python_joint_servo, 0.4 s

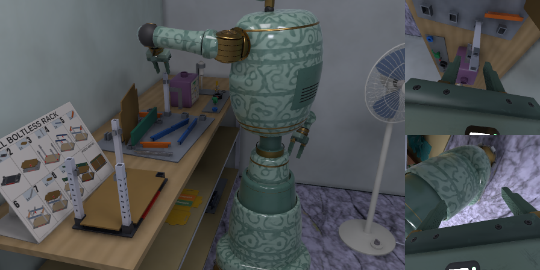R joints 22 -5 117 65 125 98 46, 77 -342 599, -1 49 -87, 1 -87 -49, 110. L joints 101 30 -106 77 -90 68 138, 587 116 1065, 16 -36 -92, 91 43 -1, 46. Torso joints 398. Base. Camera -865 1270 1566, 65 -63 -42, -70 -71 -2
right.servo_j([0.388, -0.094, 2.033, 1.126, 2.175, 1.706, 0.811])
right.gripper.move(0.110)
left.servo_j([1.768, 0.521, -1.847, 1.335, -1.574, 1.182, 2.411])
left.gripper.move(0.046)
torso.move(0.398)
base.move(0.000, 0.000, 0.000)

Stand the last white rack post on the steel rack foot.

right.servo_j([0.388, -0.093, 2.034, 1.125, 2.175, 1.707, 0.810])
left.servo_j([1.683, 0.390, -1.832, 1.158, -1.566, 1.139, 2.376])
